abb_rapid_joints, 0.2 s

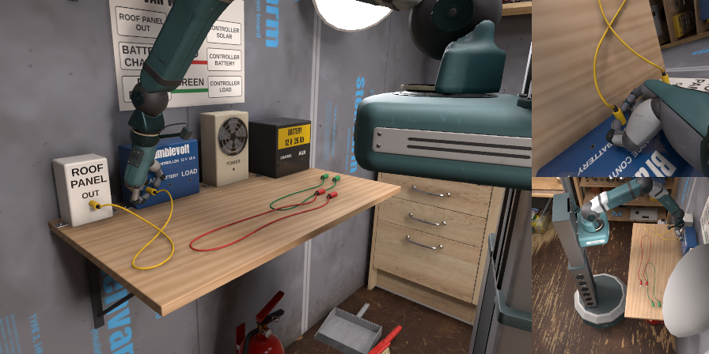R joints -1 62 81 22 -91, 673 -20 40, 24 -60 -77, 13 80 -58, 10, tips 19 29 106, 18 65 109, 6 44 64. Torso joints 786. Base. Camera 31 614 322, 45 -85 -27, -89 -46 1
MoveAbsJ [-1.3,61.6,80.6,22.1,-91.2], vmax, fine, tool0;
g_MoveTo 10.2;
Set_thumb [18.8,29.1,105.9];
Set_index [17.8,64.5,108.5];
Set_middle [6.4,44.2,64.3];
Set_torso [785.9];
Set_base [0.0,0.0,0.0];

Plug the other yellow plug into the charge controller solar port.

MoveAbsJ [-2.4,58.7,84.6,21.0,-91.4], vmax, fine, tool0;
g_MoveTo 13.7;
Set_thumb [17.1,27.1,106.3];
Set_index [17.3,68.5,107.7];
Set_middle [6.4,42.8,71.5];
Set_base [-0.3,0.0,0.0];
